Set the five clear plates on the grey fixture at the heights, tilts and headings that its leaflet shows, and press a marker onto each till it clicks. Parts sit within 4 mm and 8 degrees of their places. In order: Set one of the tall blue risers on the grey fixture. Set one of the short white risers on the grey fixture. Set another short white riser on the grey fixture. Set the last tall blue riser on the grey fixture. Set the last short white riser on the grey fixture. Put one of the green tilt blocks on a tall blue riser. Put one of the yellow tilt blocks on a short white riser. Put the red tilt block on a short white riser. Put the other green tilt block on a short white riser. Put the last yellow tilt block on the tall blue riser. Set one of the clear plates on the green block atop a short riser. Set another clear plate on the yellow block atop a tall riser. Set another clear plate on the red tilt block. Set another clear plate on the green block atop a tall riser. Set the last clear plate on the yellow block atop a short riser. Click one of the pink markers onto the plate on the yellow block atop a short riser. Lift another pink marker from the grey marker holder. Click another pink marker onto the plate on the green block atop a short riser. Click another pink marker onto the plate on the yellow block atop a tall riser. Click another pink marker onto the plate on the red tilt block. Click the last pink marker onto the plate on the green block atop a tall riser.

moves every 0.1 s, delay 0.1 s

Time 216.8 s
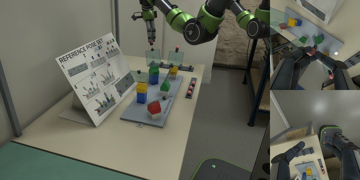C529 R623596608498599490587497450054t500464645i512535646m488535646e658568525 L525582529512593465496536593000t500508643i512484647m488500643e567557469

Lt500491497i500520491m500489505
L501501498502500500500
L501503498504499500500
L502505497t500493496i500519491m500490504
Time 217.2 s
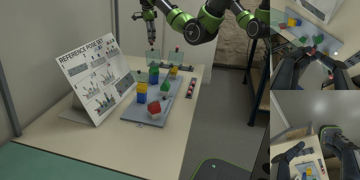C529 R623597608498599490587497450054t500464645i512535646m488535646e658568525 L525582529512593466496535594000t500508643i512483647m488500643e568557468

L501505497t500494497i500518492
L501505497t500496498i500516493
L501505497m500489504
L501506497
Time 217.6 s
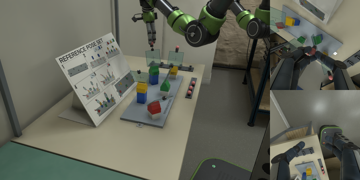C529 R623596608498599490587497450054t500464645i512535646m488535646e658568525 L526584529513594468495532594000t500508643i512483647m488500643e568558467

L501505497i500517493
L501505497t500494497i500519492
Lt500493497i500520491m500490505
hold
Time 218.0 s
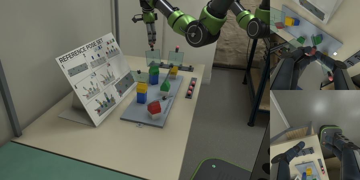C529 R623596608498599490587497450054t500464645i512535646m488535646e658568525 L526585529512594469495532595000t500508643i512483646m488500642e569558466

Lt500492496i500521491
Lt500491496i500520491
hold
L501503498i500521491
L501500498
L500497499
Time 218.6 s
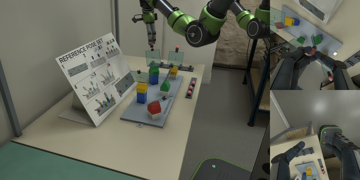C529 R623597608498599490587497450054t500464645i512535646m488535646e658568525 L526585529512594468495532594000t500508643i512483646m488500642e569558466

L499495500
L499494500501500501500
L500495500
hold
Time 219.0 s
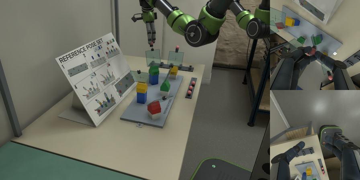C529 R623596608498599490587497450054t500464645i512535646m488535646e658568525 L525584529512594469495532595000t500508643i512483646m488500643e568558467

L501499499500500500500t500493496i500520491
hold
hold
L501501498i500522490
L501502498500500499500t500491496i500525488
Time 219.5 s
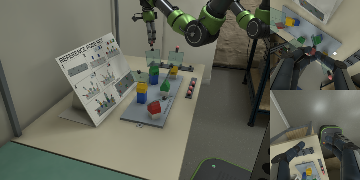C529 R623596608498599490587497450054t500464645i512535646m488535646e658568525 L525584529512594469495532595000t500508643i512483646m488500643e568558467

L502504497i500526487m500491504
L501504497i500525488
L501505497i500523489
L501505497i500522490
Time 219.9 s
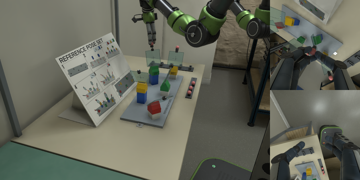C529 R623596608498599490587497450054t500464645i512535646m488535646e658568525 L526585529513594469495532595000t500508643i512484646m488500643e569558466

hold
Li500523489
hold
hold
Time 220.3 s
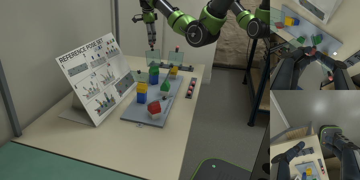C529 R623597608498599490587497450054t500464645i512535646m488535646e658568525 L526585529513594469495532595000t500508643i512484646m488500643e569558466

L501501498
L500498499
L500496500
L500495500
L500495500
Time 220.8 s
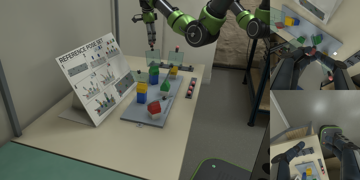C529 R623597608498599490587497450054t500464645i512535646m488535646e658568525 L525585529513594468495532594000t500508643i512484646m488500643e568558466

hold
hold
hold
hold
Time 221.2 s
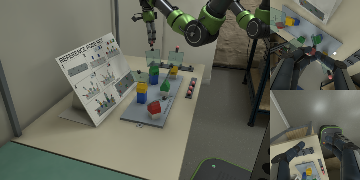C529 R623596608498599490587497450054t500464645i512535646m488535646e658568525 L525584529513594469495532595000t500508643i512484646m488500643e568558467

L500500498
L500502497
L500503497
L500504497
L501505497
L501505497
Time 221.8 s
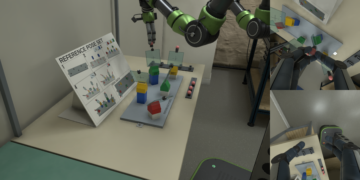C529 R623596608498599490587497450054t500464645i512535646m488535646e658568525 L525585529513594469495532595000t500508643i512484646m488500643e568558466

L501504497
hold
L501504497
hold
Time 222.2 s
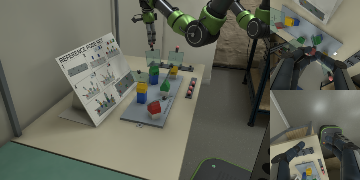C529 R623596608498599490587497450054t500464645i512535646m488535646e658568525 L525585529513594469495532595000t500508643i512484646m488500643e568558466

hold
L500499499
L500494500
L499490501
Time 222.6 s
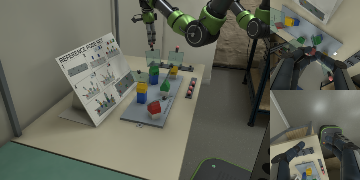C529 R623597608498599490587497450054t500464645i512535646m488535646e658568525 L525585529513594469495532595000t500508643i512484646m488500643e568558466

L499488502
hold
hold
L501498499
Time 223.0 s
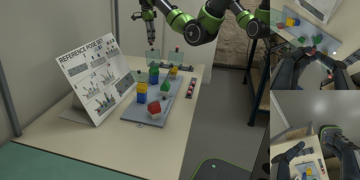C529 R623596608498599490587497450054t500464645i512535646m488535646e658568525 L525582530513594469495532595000t500508643i512484646m488500643e567557468

hold
hold
hold
L501496500501501505500
L502492502502504511500
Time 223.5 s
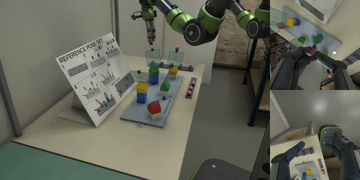C529 R623596608498599490587497450054t500464645i512535646m488535646e658568525 L525582530513594469495532595000t500508643i512484646m488500643e567557468

L505490503502507519500
L506491502502508523500
L506496500502508522500
L505502498502506518500i500524488
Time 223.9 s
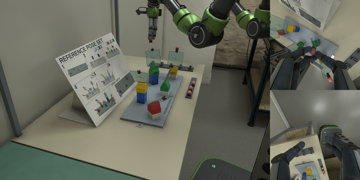C529 R623596608498599490587497450054t500464645i512535646m488535646e658568525 L526579531491595471496529596000t500508643i512484646m488500643e572559466

L503504497501504511500
hold
hold
hold
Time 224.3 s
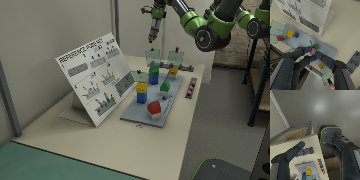C529 R623596608498599490587497450054t500464645i512535646m488535646e658568525 L526580531477594473497527596000t500508643i512484646m488500643e578562462

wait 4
L501500499
hold
L501500499
hold
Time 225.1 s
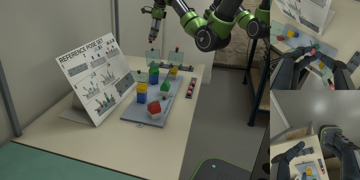C529 R623596608498599490587497450054t500464645i512535646m488535646e658568525 L526580531477594473497527596000t500508643i512484646m488500643e578562462

hold
L500502497
L499504497501500501500
L499506496
L499506497
L500505497
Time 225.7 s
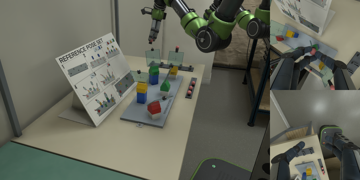C529 R623596608498599490587497450054t500464645i512535646m488535646e658568525 L526581530477594474497526596000t500508643i512484646m488500643e578562461

L501505497
L501505497
L501505497
hold
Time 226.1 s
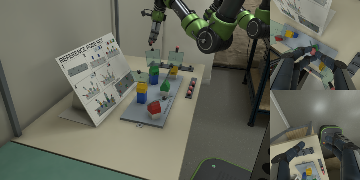C529 R623596608498599490587497450054t500464645i512535646m488535646e658568525 L526583530477594474496526596000t500508643i512484646m488500643e579563460

L501502498
hold
hold
hold
